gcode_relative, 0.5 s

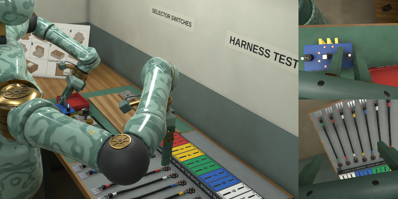R 380 -322 234, 0 0 -100, 0 100 0, 110. L 336 342 99, -52 11 -85, 21 98 -1, 21. Base. Camera -77 -1044 764, 47 78 -41, 87 -49 6

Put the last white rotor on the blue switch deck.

T2 G91 G1 X14.8 Y-8.3 Z56.8 A0.0 B-0.1 C-5.8 S21.3
